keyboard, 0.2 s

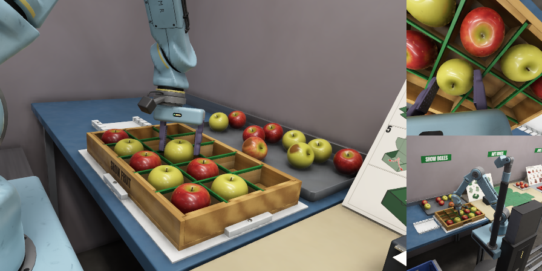R -65 230 633, -3 98 -21, -99 0 16, 65. Base. Camera 299, 2 30 95, 100 -8 0

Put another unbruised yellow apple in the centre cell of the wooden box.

> d1 f6 w1 x4
